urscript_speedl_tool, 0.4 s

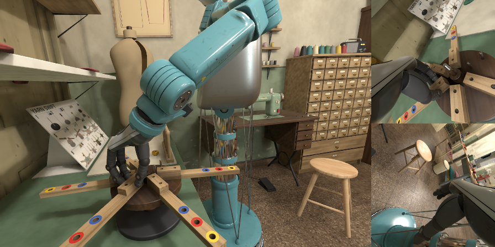R 263 329 1196, -9 96 -27, 98 4 -19, 96, tips 15 -12 123, 21 106 124, 4 106 125. L -126 201 335, -2 100 -1, 94 2 -35, 17, tips 15 -32 123, 23 -64 125, 7 -64 125. Base. Camera 329, -1 24 97, 100 5 0

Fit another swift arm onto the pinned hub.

speedl(in_tool([0.000, 0.000, 0.000, 0.00, 0.00, 0.00]), a=5) # right
rq_move(0) # right
set_thumb([0.000, 0.000, 0.000]) # right
set_index([0.000, 0.000, 0.000]) # right
set_middle([0.000, 0.000, 0.000]) # right
speedl(in_tool([0.001, 0.000, 0.014, 0.00, 0.00, 0.00]), a=5) # left
rq_move(207) # left
set_thumb([-0.005, 0.050, 0.016]) # left
set_index([0.003, -0.029, 0.008]) # left
set_middle([0.002, -0.022, 0.010]) # left
set_base([0.000, 0.000, 0.000])
